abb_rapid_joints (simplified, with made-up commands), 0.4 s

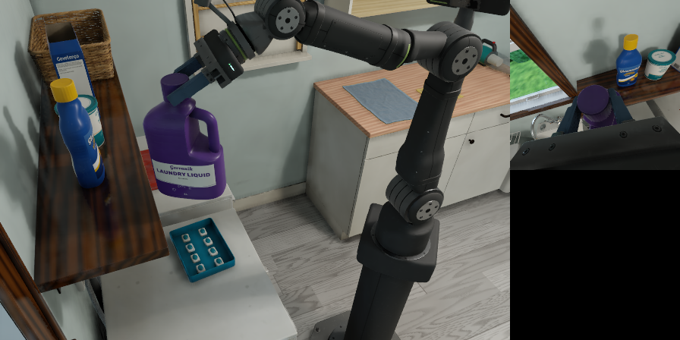R joints 49 9 60 0 51 0, 421 -463 1447, 57 -66 -50, -76 -65 0, 49. Camera 953 -85 1779, -72 -30 -63, -39 92 0
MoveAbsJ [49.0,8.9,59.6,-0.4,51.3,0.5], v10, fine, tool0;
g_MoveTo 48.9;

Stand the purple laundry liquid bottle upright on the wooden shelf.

MoveAbsJ [48.0,24.4,38.4,-0.2,55.9,0.4], v300, fine, tool0;
g_MoveTo 39.3;
